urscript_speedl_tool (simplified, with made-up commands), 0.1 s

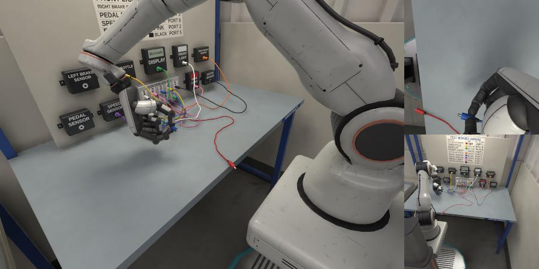R -99 316 568, 91 39 14, -37 91 -17, 0, tips 24 51 155, 27 77 157, 10 65 89, -14 62 79, -32 60 72. Base. Camera 422, -1 52 86, 100 2 0

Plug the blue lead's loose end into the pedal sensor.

speedl(in_tool([0.004, 0.010, -0.039, -0.05, 0.35, 1.15]), a=5)
rq_move(254)
set_thumb([0.000, 0.000, 0.000])
set_index([0.000, 0.000, 0.000])
set_middle([0.000, 0.000, 0.000])
set_ring([0.000, 0.000, 0.000])
set_little([0.000, 0.000, 0.000])
set_base([0.000, 0.000, 0.00])
